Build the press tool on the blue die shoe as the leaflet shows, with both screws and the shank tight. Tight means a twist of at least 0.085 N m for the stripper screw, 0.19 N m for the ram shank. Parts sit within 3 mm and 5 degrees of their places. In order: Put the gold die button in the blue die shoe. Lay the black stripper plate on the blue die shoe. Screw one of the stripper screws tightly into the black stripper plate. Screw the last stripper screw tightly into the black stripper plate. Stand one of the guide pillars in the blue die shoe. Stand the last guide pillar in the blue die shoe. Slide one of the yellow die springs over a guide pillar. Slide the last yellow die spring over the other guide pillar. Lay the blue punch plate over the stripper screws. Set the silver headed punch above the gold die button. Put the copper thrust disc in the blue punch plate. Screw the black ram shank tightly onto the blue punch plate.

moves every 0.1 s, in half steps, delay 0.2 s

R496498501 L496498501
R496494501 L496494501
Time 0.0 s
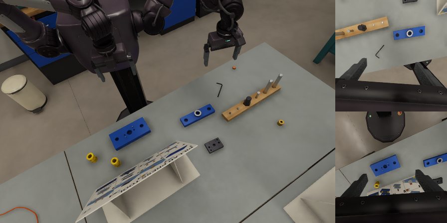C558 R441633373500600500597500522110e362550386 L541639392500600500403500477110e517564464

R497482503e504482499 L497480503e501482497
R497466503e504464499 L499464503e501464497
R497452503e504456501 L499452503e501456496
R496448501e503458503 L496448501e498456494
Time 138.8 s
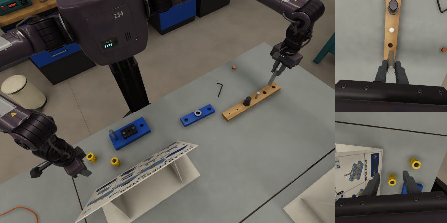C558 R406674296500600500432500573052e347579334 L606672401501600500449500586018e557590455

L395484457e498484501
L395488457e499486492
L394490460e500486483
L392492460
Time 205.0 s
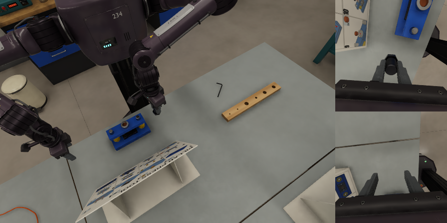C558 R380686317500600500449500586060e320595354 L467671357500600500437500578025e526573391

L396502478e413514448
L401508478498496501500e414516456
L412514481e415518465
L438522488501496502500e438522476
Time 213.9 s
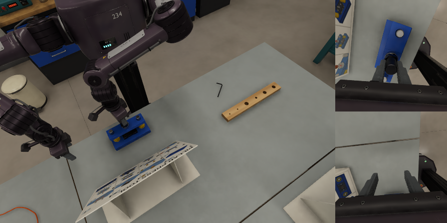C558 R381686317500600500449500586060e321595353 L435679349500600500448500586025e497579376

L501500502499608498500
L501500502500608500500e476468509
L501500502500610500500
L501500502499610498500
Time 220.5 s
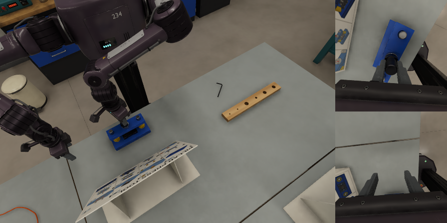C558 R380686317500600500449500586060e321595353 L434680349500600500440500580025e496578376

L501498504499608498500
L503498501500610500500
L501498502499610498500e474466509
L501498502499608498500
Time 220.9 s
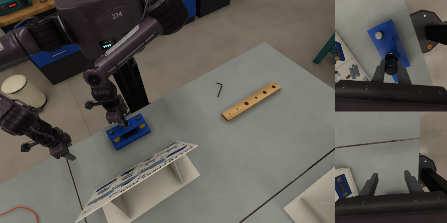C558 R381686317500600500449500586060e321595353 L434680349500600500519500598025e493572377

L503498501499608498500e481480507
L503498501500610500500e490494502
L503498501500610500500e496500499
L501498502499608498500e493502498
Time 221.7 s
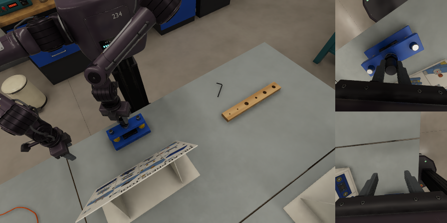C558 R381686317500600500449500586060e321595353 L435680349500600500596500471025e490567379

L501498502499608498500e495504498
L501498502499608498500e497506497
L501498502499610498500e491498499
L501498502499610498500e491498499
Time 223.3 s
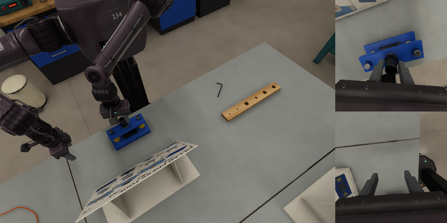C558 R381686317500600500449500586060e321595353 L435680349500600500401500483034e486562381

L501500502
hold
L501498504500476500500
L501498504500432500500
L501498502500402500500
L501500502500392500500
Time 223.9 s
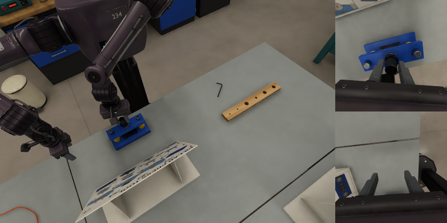C558 R380686317500600500449500586060e321595353 L434680349500600500405500469034e487564380

L501500504498390501500
L501500504498390501500
L501498504500392500500
L501498504500392500500
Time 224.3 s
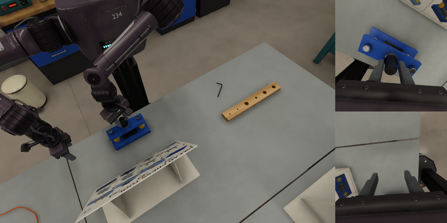C558 R381686317500600500449500586060e321595353 L434680349500600500458500409034e493572377

L501500504498392501500
L501500502498390501500
L501498502500390500500
L501498504500392500500e505520496
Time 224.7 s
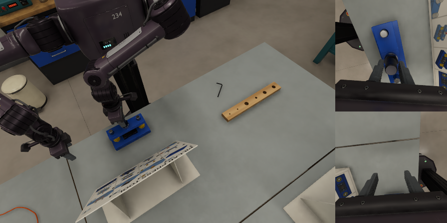C558 R380686317500600500449500586060e321595353 L435680349500600500539500408034e497580375

L501498504500392500500e495506498
L499498504500392500500e497502499
L499500504498392501500e497504499
L501500504498392501500e497504499
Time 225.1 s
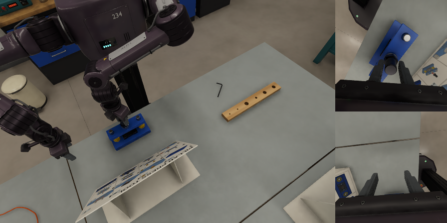C558 R381686317500600500449500586060e321595353 L435680349500600501594500467034e498583375

L501498502500390500500e497504499
L501498502500390500500e496498499
L501500504500392500500e493502498
L501498504500392500500e497502499
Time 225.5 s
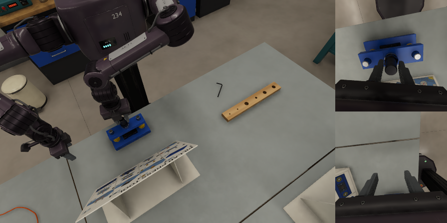C558 R381686317500600500449500586060e321595353 L434680349500600500588500548034e498583375

L501498504500390500500e497502499
L503498501498390501500e494496500
L501500502498390501500e497504499
L501498504500392500500e493502498
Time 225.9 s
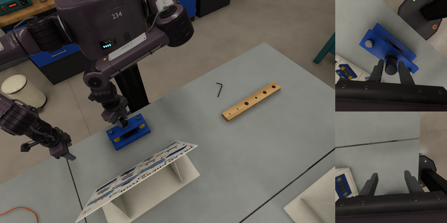C558 R381686317500600500449500586060e321595353 L435680349500600500523500597034e498583375

L501498504500392500500e491496499
L501500502500392500500e496500499
L501500504500390500467e497506499
L501498504500390500500e497502499
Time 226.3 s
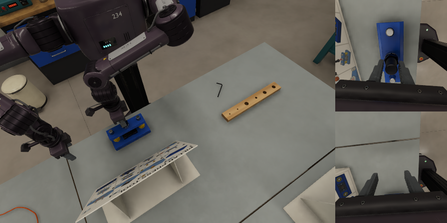C558 R381686317500600500449500586060e321595353 L435680349501600500444500583034e498583375

L501498504498416501500
L501498504498460501500
L501498504500516500500
L501498502500570500500
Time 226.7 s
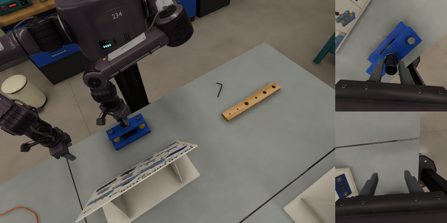C558 R381686317500600500449500586060e321595353 L435680349500600500404500528033e499584375

L501500502500600500500
L501500502500608500500
L501500502500608500500
L501500502499608498500
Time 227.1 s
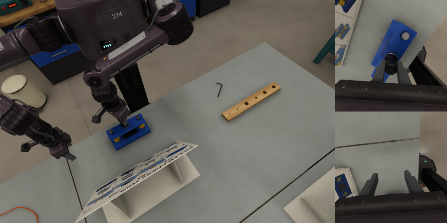C558 R381686317500600500449500586060e321595353 L435680349500600500432500574025e497580375

L501500502499610498500e477466506
L501500502499610498500
L501498502499610498500
L501498502499608498500e472466510
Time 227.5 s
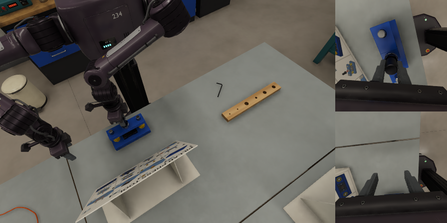C558 R381686317500600500449500586060e321595353 L435680349500600500509500600025e493573377

L501498502500608500500
L501498502500610500500e488490502
L501498504499610498500e496498499
L501498502500608500500e494500500
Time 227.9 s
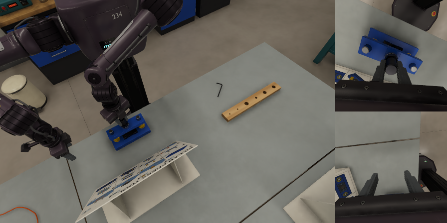C558 R380686317500600500449500586060e321595353 L435680349500600500580500560025e490567379

L501498502500608500500e497504499
L501498504499610498500e497506497
L501498504499610498500e495502498
L501498504500608500500e493500498
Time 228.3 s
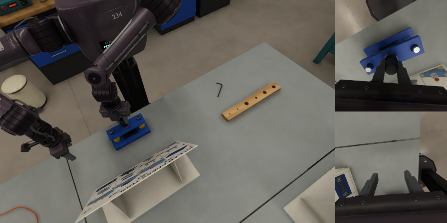C558 R380686317500600500449500586060e321595353 L435680349500600500598500481025e490567379

L501498504499610498500e494498500
L501498504499610498500e493504498
L501498502500608500500e497506497
L503498501500608500500e496500499
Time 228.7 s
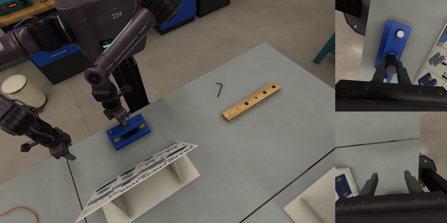C558 R380686317500600500449500586060e321595353 L434680349500600500551500414025e490567379

L501498502499610498500e492498501
L501498502499610498500e496502499
L501498502500608500500e499506496
L501498502500608500500e492496501
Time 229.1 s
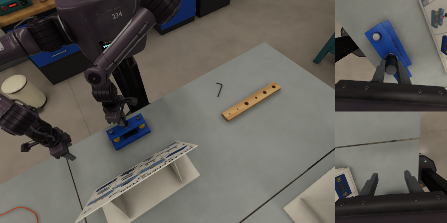C558 R380686317500600500449500586060e321595353 L435680349500600500471500404025e489567379

L501498502500610500510
L501498502499610498509
L501498502499584498500e482488504
L501498502500540500500
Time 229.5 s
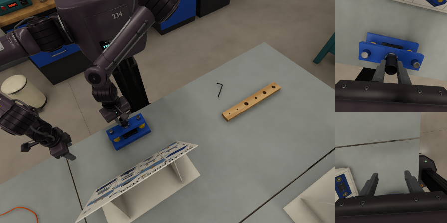C558 R381686317500600500449500586060e321595353 L435680349500600500410500457025e486563380

hold
L503500503
hold
hold
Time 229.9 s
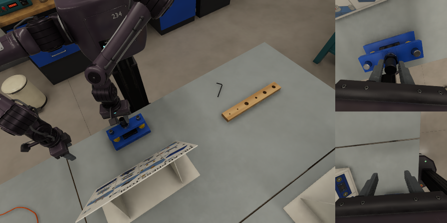C558 R381686317500600500449500586060e321595353 L434680349500600500401500484034e486563380

hold
hold
hold
hold
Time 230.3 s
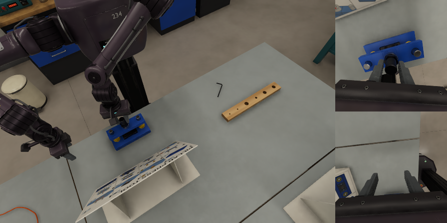C558 R381686317500600500449500586060e321595353 L435680349500600500401500484034e486563380

hold
L503498503
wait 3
L501498504500454500500
L501498504500408500500
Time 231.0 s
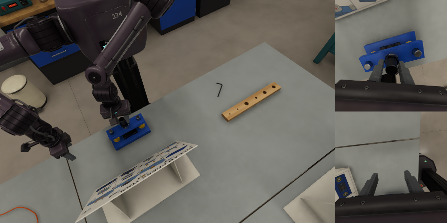C558 R381686317500600500449500586060e321595353 L435680349500600500401500484034e486563380

L501500504498392501500
L501500504498390501500
L501500504500390500500
L501498502500392500500
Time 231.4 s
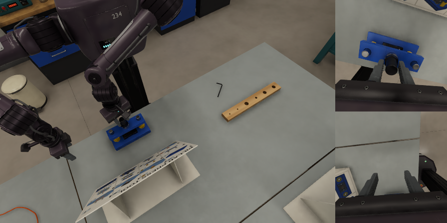C558 R381686317500600500449500586060e321595353 L435680349500600500440500420034e492570378

L501498502500392500500
L499500504500392500500
L501500504498390501500
L501498504498390501500
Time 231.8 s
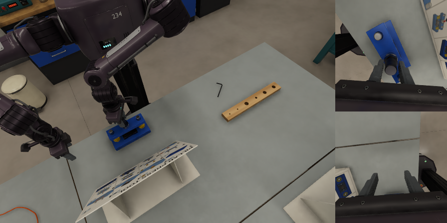C558 R380686317500600500449500586060e321595353 L435680349500600501519500402034e496578376

L501498504500392500500
L501500502500392500500e497512497
L501500502500390500500e493502498
L501498504499390498500e496498499
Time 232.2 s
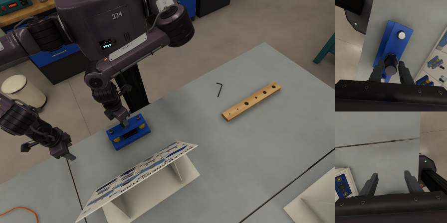C558 R381686317500600500449500586060e321595353 L435680349500600500586500449034e499584375

L499498504498390501500e496500499
L501498504498392501500e496498499
L501498504500392500500e497504499
L501500502500390500500e497502499
